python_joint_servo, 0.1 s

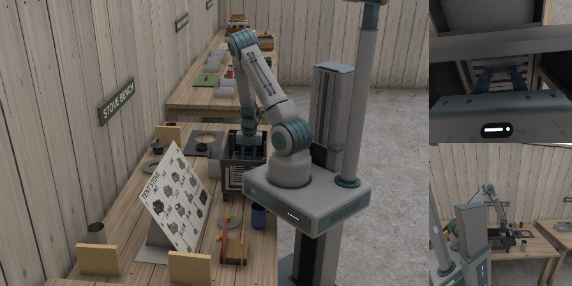R joints 90 41 -24 126 46 21 -17, -80 -369 763, 0 0 -100, -71 71 0, 38. Torso joints 487. Base. Camera 1025 864 1625, -54 -72 -43, -80 60 -2
arm.servo_j([1.578, 0.714, -0.412, 2.204, 0.797, 0.375, -0.302])
arm.gripper.move(0.038)
torso.move(0.487)
base.move(0.000, 0.000, 0.000)

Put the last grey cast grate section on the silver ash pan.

arm.servo_j([1.578, 0.710, -0.413, 2.208, 0.797, 0.375, -0.303])
